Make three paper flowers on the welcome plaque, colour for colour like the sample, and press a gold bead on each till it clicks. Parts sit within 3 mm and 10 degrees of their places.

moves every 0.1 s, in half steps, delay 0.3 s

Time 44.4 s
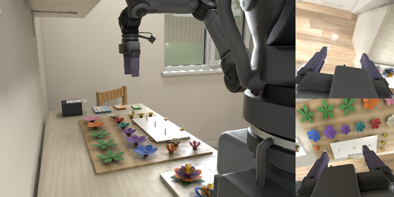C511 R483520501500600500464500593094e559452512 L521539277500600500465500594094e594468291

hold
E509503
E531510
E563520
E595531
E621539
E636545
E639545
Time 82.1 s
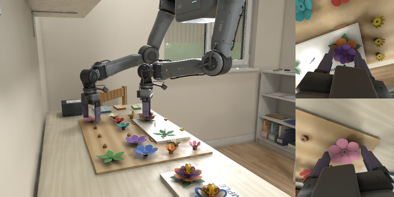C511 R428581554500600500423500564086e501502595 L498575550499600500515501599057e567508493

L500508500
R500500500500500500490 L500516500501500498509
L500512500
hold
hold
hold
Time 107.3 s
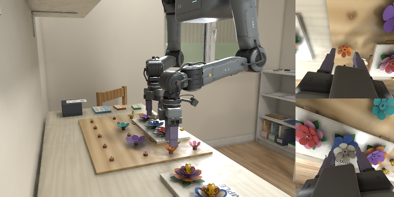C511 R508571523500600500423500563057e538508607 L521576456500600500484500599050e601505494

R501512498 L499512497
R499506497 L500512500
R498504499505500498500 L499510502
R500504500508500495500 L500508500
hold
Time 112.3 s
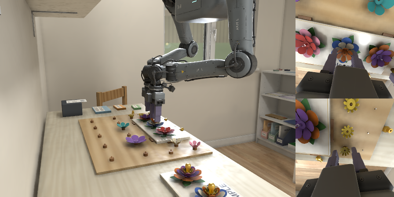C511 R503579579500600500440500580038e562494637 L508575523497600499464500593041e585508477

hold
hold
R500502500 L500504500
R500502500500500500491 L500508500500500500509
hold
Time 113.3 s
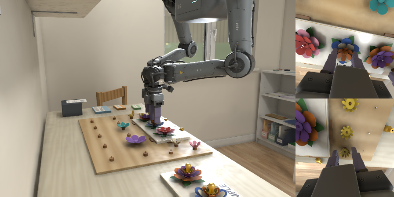C511 R503581579500600500441500581037e561494637 L508576523501600500464500593044e585508480

R500480500 L503482493
R501462498 L506468483500502500500
R500452487 L514476463500510500500
R504452474 L522490442500520500500
R506472445 L531498422500526500500
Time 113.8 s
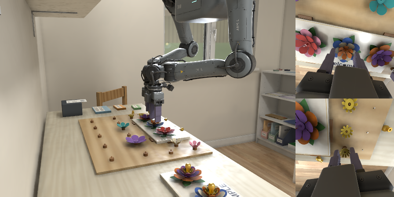C511 R503578579500600500441500581029e563494636 L508573522501600500464500593050e586508479

R507492419500498500500 L534502410500528500500
R506500404 L534502404500528500500
R507502396500498500500 L534502404499530502500
R509504392500496500500 L536502405499530502500
R509504392 L533502406500528500500
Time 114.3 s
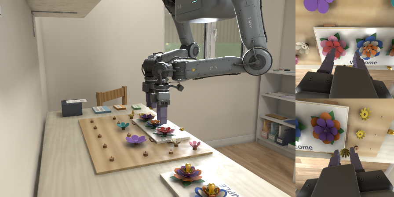C511 R504570565500600500440500580029e563497630 L516571503501600500485500599050e599506476

R508502394 L530504415500526500500
R509502397500498500500 L526506431498524499500
R508502411 L518518453498514499500
R506500434498498499500 L510528474
R504500467 L505520491
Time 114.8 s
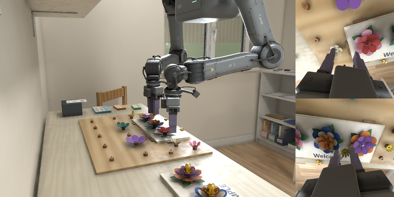C511 R506571535500600500439499579029e544506618 L525572478500600501512499599050e613501488

L501506496
hold
hold
R500500500
hold
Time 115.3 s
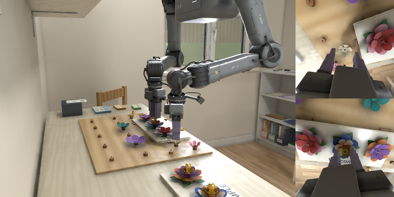C511 R508571523500600500438500578029e538508607 L527576473500600500516500599050e613501491

hold
R500506500499500504500 L500504500
R500512500495502507500 L500508500
R499516502 L499512502
R501516503 L499512502
R501510498 L501512498
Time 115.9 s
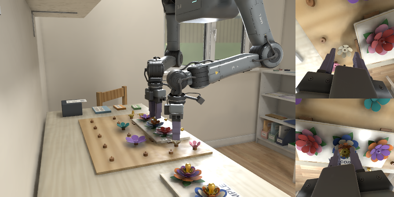C511 R508572523498600499438500578029e537508608 L527577473500600500516500599050e613501490

R498504499 L500510500
R498502499501500496500 L500508500
R500502500504500495500 L500508500
R503500499504500495500
R500500500
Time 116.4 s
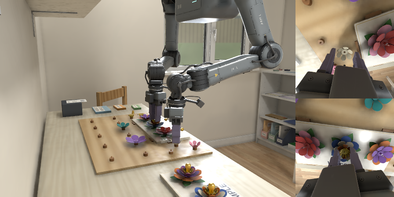C511 R508575523497600498438500579029e534508610 L527580473500600500516500599050e613501489

hold
hold
hold
R500500500500500500509 L500500500500502500490
hold
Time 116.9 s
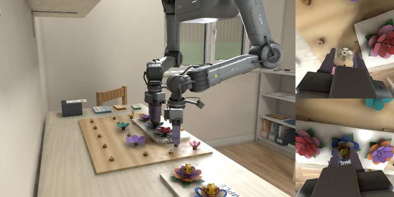C511 R508575523500600500438500579029e536508607 L527580473500600500516500599050e612501489

hold
hold
hold
hold
R498492506 L500490500
R495476513 L500472500
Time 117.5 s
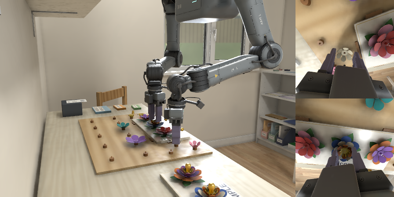C511 R508575523500600500438500579038e536508607 L527580473500600500517500599041e612501489

R491474531500502500500 L498456506500498500500
R482486553500506500500 L495450513500494500500
R474498576500510500500 L492462527500486500500
R469502587500510500500 L486482537500476500500
R469502593502510501500 L483496545500468500500
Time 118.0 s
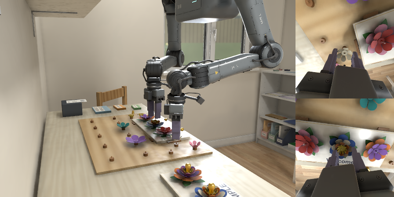C511 R507571527500600500439501579038e540508609 L527575473500600500516500599040e613501490

R467502594501510503500 L480504552500466500500
R467502594500510500500 L478504558500464500500
R467502594500512500500 L477504560500462500500
R471504588500512500500 L480504552500466500500
R473504577502510501500 L484502543502474501500
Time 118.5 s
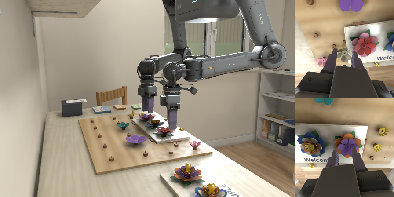C511 R498571550500600500447500585038e552504621 L523570484500600500492500600040e612501483

R481512557502508501500 L489500528502484501500
R487524534e492500510 L496500511500492500500
R494524517e484502515 L499500502
Re489502511
R500502500
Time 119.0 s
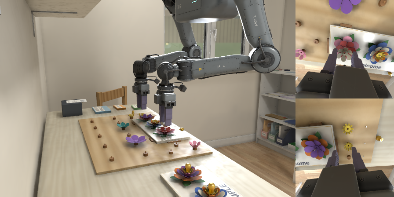C511 R491573572500600500455500589038e565501618 L518571497500600500465500594040e605504477

hold
hold
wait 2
R501504498500502500500 L500506500498500506500
R501506498500506500500 L502512501496500509500
R501508498500510500500 L502516501497500507500
